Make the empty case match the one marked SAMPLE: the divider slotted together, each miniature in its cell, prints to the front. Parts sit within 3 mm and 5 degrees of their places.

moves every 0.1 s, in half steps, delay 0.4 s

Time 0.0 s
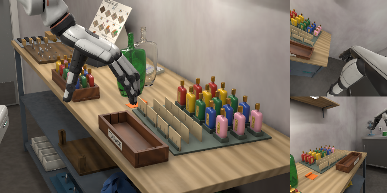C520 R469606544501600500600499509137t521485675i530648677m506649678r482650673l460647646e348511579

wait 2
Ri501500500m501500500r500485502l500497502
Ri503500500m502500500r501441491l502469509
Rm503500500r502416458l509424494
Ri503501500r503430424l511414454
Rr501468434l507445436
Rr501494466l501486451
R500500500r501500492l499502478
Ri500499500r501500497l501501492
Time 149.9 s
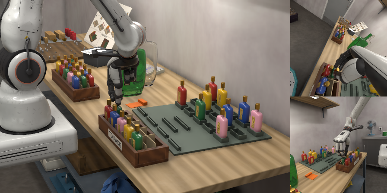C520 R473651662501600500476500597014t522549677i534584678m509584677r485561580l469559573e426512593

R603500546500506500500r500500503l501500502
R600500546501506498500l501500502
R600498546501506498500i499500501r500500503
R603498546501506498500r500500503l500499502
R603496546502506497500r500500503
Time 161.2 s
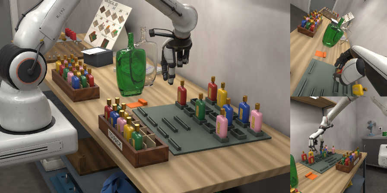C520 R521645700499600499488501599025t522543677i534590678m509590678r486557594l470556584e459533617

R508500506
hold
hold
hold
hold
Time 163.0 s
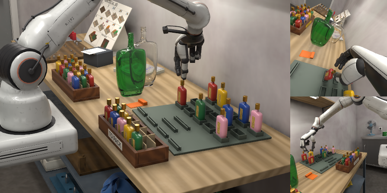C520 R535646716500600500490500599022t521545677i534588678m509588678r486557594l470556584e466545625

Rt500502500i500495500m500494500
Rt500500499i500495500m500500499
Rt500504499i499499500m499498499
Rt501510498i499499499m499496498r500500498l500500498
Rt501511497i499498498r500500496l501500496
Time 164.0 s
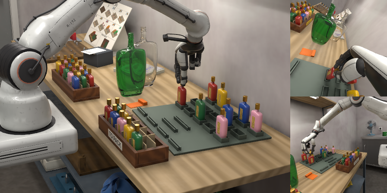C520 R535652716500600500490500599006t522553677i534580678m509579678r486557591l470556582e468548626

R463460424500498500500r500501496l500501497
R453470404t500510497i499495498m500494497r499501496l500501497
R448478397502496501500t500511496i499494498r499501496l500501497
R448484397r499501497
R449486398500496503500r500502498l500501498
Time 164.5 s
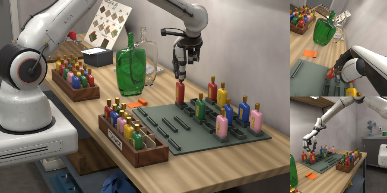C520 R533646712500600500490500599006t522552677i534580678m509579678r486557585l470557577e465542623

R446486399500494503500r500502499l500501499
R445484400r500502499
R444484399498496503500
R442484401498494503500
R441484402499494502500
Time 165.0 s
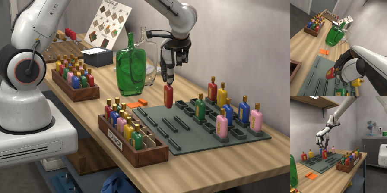C520 R519641683501600503487497599006t522553676i534580678m509579678r486559580l469559572e452525607

R439482405500496503500
R434482405499496504500
R435484407498496503500
R438488420498496503500
R444494435
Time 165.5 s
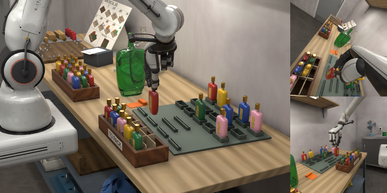C520 R504637657502600505483495598006t522553676i534580678m509579678r486560580l469559572e437515593

R460500457
R477502475
R491502488
hold
hold
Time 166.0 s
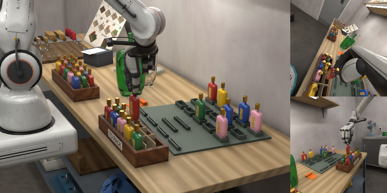C520 R488634636502600506481494598006t522553676i534580678m509579678r486560580l469559572e418511584

R498498499
R498498499
hold
hold
hold
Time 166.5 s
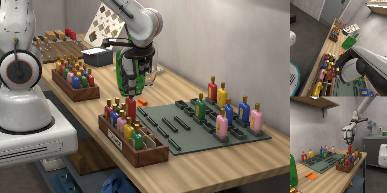C520 R486634634500600505480495598006t522553676i534580678m509579678r486560580l469559572e416510583

hold
R500500500
hold
hold
hold
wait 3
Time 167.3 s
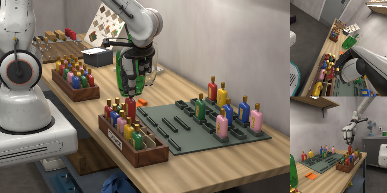C520 R486634634500600505480495598006t522553676i534580678m509579678r486560580l469559572e417510584

R500508500497498498500
R500520503494496498500
R499534502
R500542500
R498546499
R498544499
R498538499
R498532499
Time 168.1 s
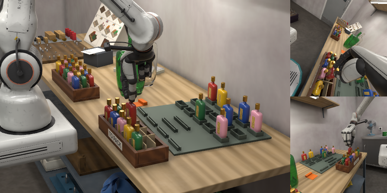C520 R486640634501600502479498598006t522553676i534580678m509579678r486560580l469559572e420511584

R498522499
R498514499
R498506499
Rt499511497r499501499
hold
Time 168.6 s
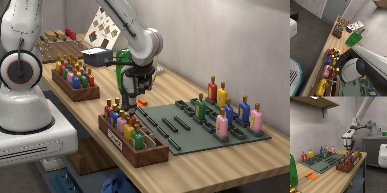C520 R486651634501600502479498598006t522553676i534580678m509579678r486560580l469559572e429512586

hold
R500504497t499505499i499497499m500497499
Rt501500500i500501500m500499500r501500500
R498506499t500499500m500501500
R500508500t500499500i500502500m500502500
R500504500t500498500i500502500m500503500
R500496497t500498500i500503500m500503500r499500500
R498476499t500492500i500508500m500510500r499500504l501498505
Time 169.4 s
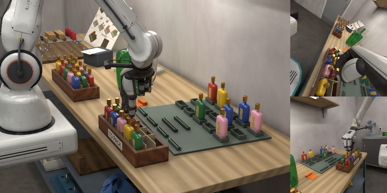C520 R486652634501600502479498598007t521552677i534580678m510579678r486561579l469560572e430513586

R506458502t500494500i500507500r500498505l500498504
R540458513i500504500m500506500r500497510l501497508
R576470525499502502500i500501500l500499505
R599486532499504502500r500500505l500500505
R605496534r500500503l500500502
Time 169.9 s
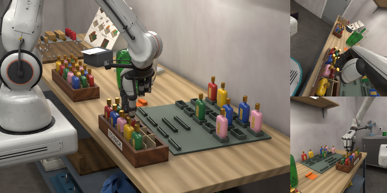C520 R486651634501600502479498598016t521548677i534585678m510584678r486560580l469559573e429512586

R606500536500504500500r500500503l501500502
R606500536501506498500l501500502
R606500536500506497500r500500502l501500502
R606498536500506497500l500499502
R608496537
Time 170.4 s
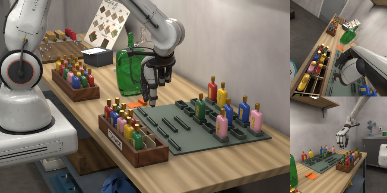C520 R506645641500600501480499598025t521544677i534590678m510590678r486558591l469557582e440516589

R608496537502504497500m499500500l500499501
R606496536501506496500l501500500
R606494536500506497500
R602494535
R600496534502504497500
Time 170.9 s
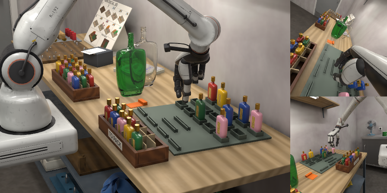C520 R535644651499600500484500599025t521543677i534590678m510590678r486557594l469556584e461527596

R584500529
R566502523501504496500
R540502513
R520502507
R507502500
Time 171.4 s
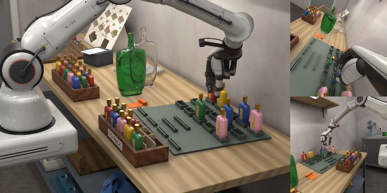C520 R563643661498600500488500599025t521543677i534590678m509590678r486557594l470556585e479547602

R503500500
hold
hold
hold
hold
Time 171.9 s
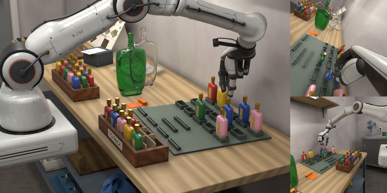C520 R573644665499600500490500599025t521543677i534590678m509590678r486557594l470556584e485558604

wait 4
R496496499
hold
hold
hold
R500516500t500506500i500495500m500495500
R500534500
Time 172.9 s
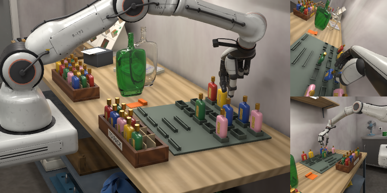C520 R573644665500600500490500599025t521543677i534590678m509590678r486557594l470556584e485557604

R497538500t500506500i500495500m500495500
R497528500t500505500i500495500m500495500
R498516499t500505500i500495500m500495500
R498508499t500505500i500495500m500495500
R498502499t500500499i500495500m500500499
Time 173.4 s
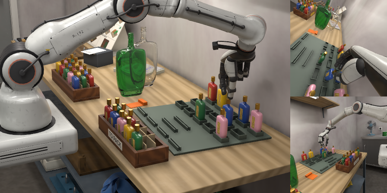C520 R573646665500600500490500599020t522546677i534587678m509587678r486557594l470556584e486559604

Ri500495500
Ri500494500
Rt500506499i499500499m500497500
Rt500510498i499498498m500495499r500500497l500500497
Rt501511498r500500496l501500496
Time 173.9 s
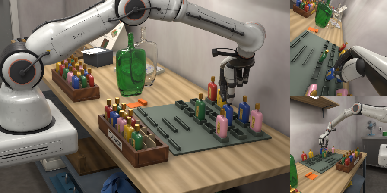C520 R573652665500600500490500599008t522552677i534579678m509582679r486557594l470556584e487560604

R498496499t500508498i499496499r500500496
R497478498m500495498r500500496l501501496
R489460494r500500496
R460454480t500508497r500500496l501501497
R429466464502498501500t500509497i499496498m500494497r500501496l500501497
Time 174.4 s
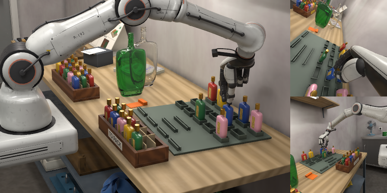C520 R573653665500600500490500599005t522553677i534577678m509582678r486557591l470556582e487560604

R412476453t501511497m500493497r499501496l500501497
R403484449502496501500r499501496l500501497
R398488445r499501496l500501497
R398488445500496503500
R398488445500494503500
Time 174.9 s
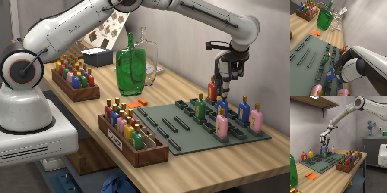C520 R566645661500600501489499599005t521553676i534576678m509582678r486557585l470557577e480548601

R400486444500494503500r500502499l500501499
R400484444500494503500
R398482442500494503500
R400480444
R400478444499496504500
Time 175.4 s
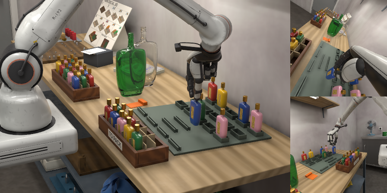C520 R539642647502600502486498599005t522553677i534577678m509582678r486559580l469559573e461527593

R402478443499494504500
R402480443
R418484453499496504500
R438488463i499497499m499492496r500501499
R461494475499498504500
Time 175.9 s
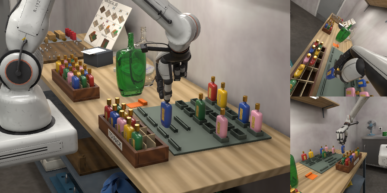C520 R513638632503600504483497598005t522553677i534577678m509582678r486560580l469560572e439515586

R480498487
R492500494
hold
hold
hold
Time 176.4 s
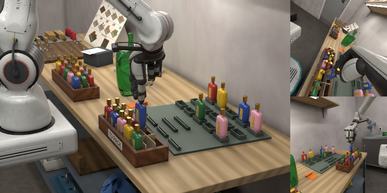C520 R493634620502600505480496598005t522553677i534577678m509581678r486561579l469560572e421511583

hold
hold
hold
Rt500511496
hold
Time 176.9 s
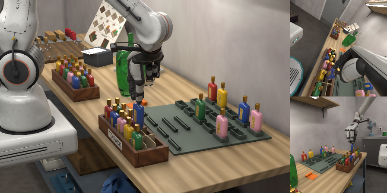C520 R492634620501600504480496598005t522553677i534577678m508581678r486561579l469560572e421511583

R501500498
hold
hold
hold
hold
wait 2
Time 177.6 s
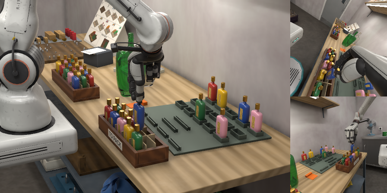C520 R493635620500600504480496598005t522554676i534577678m508581678r486561579l469560572e421511583

R497510500497502500500
R496524502494504501500
R499536502
R500540500
R498544499
R497544498t499511497i499497499m500492496
R497540498
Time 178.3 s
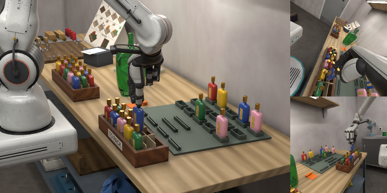C520 R492638620500600502482498598005t522554676i534577678m508581678r486561579l469560572e422511583

R498530499
R500522500
R498516499
R498506499
hold
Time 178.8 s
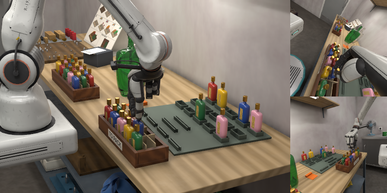C520 R492650620500600502482498598005t521553677i533577678m509581678r486561579l469560572e431513583

hold
R498506499t499508497i500498499m500493497
R498508499t500503499i500499500m500498499
Rt500499500i500501500m500501500
R498510499t500499500i500502500
R498508499t500498500i500502500m500502500
R498498499t500498500i500503500m500503500
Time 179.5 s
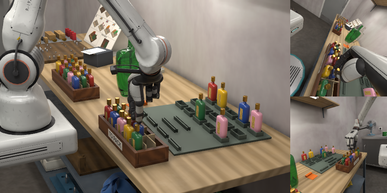C520 R492652620500600502482498598005t521554677i533577678m509581677r486561579l469560572e434513583

R500476497t500494500i500508500m500506500r500499502l500499502
R507458500t500492500i500511500m500508500
R540458513500504500500t500494500i500508500m500505500r500497509l501497507
R576470523499508502500m500501500r500498506l501498504
R600484531499512502500l501498508
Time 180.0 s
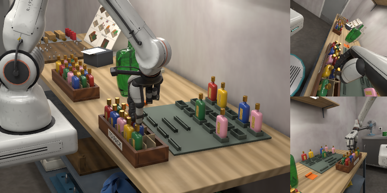C520 R492653620500600502482498598010t521551677i534580678m509584677r486561579l469560572e434514583

R606494533500516500500r500500503l501499506
R607500531501518498500l501499506
R607500531501518498500r500500503
R607498531500520497500r500500503
R609498532501520496500r500500503
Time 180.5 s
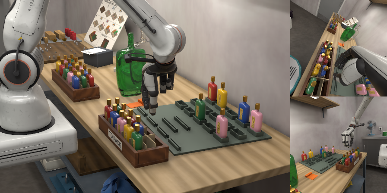C520 R506645624500600501487499599025t521544677i534590678m509590677r486558587l469556579e438515584

R610496534501522496500r500500503
R607496531501522496500
R607494531501520496500
R609494532501520496500
R609494532501520496500
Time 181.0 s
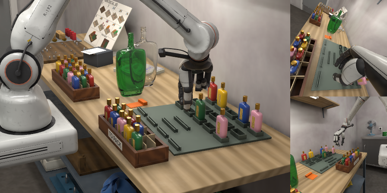C520 R536645633498600500504500600025t521543677i534590678m509590677r486558592l470555585e456523588

R607496531499520494500
R609494532500520493500
R606494533502516494500
R598498530501514496500
R586502526501510496500
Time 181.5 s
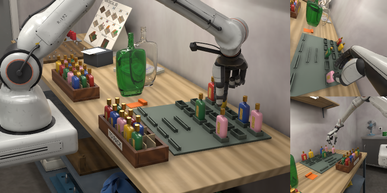C520 R565644642497600500523501597025t521543677i534590678m509590677r486558594l470555585e472536593

R561502519501506496500
R536502509501504496500
R516500505
hold
R500498500
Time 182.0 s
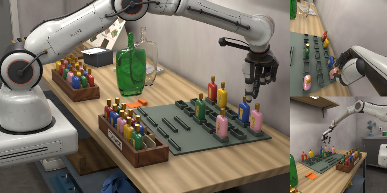C520 R592644651498600500536501593025t521543677i534590678m509590677r486558594l470555585e487558597

hold
hold
hold
hold
R501516498t500505500i500496500m500496500
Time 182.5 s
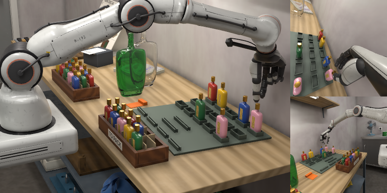C520 R597644652499600500537500593025t521543677i534590678m509590677r486558594l470555585e490564598

R502534497
R500540497t500505500i500496500m500496500
R498528499t500504500i500496500m500496500
R497518500t500504500i500496500m500496500
R498510499t500504500i500496500m500496500
Rt500504500i500496500m500496500
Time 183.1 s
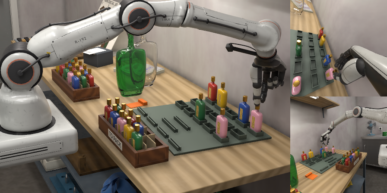C520 R597649652499600500537500593018t522548677i534586678m509586677r486558594l470555585e490566598

Rt500499500i500496500m500496500
Ri500498500m500501500
Rt500505498i499499499m500499499r500500499l500500499
Rt501512497i499499499m500498499r500500496l500501497
Rt501512497i499498499m500496499l501500496
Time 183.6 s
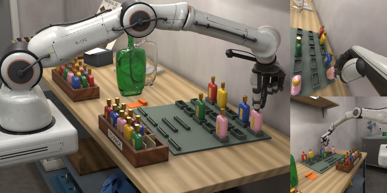C520 R597653652500600500537500593008t522552677i534581678m509581678r486558594l470555585e491567598

Rt500508498m500497499r499500496l501501496
Rt500506498i499496499m500496498r499500496l501501496
R497498500r500500496
R496496499t500507498r500501496l501501497
Rr500501496l500501497
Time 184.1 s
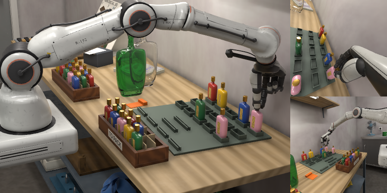C520 R597653652500600500537500593006t522554676i534581678m509581678r486558590l470556582e491567598

Rr500501496l500501497
Rt500508498r500501496l500501497
Rl500501497
R497486500t501509497i499496498m499496498r499502498
R497466500r499502498
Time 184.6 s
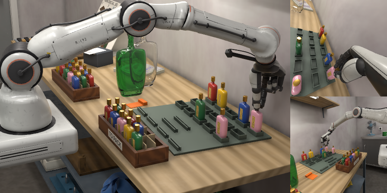C520 R597653652500600500537500593007t522553676i533581678m509581677r486558584l470558576e491567598

R479444504l500501499
R450428510501500498500m500495498r500501499
R424424510501498498500t500509497i499495498
R410432506
R400444499i499495499
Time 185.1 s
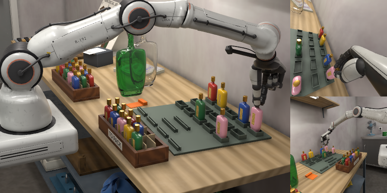C520 R597648652500600500537500593006t522554676i533581678m508581677r486560580l469559573e490566598

R396452488499496502500
R391460478
R392470470500496503500
R394478462500496503500
R395484453500496503500
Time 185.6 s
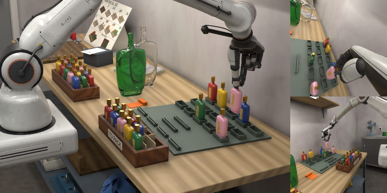C520 R575632653502600501537499593006t521554676i533581678m509581677r486561579l468560572e473539597

R397490447500496503500
R398496442502496504500
R400502439502496504500
R404506434499496504500
R407510431499496504500
